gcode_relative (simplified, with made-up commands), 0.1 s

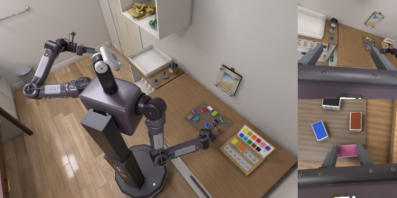R 309 -529 31, 52 -18 -84, -33 -94 0, 44. L 371 368 542, 57 -66 -48, -56 -75 36, 110. Base. Camera -377 -484 1260, 53 34 -78, 41 -90 -11

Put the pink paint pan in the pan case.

T1 G91 G1 X-0.5 Y-2.8 Z9.9 A0.0 B0.1 C-1.3 S39.1
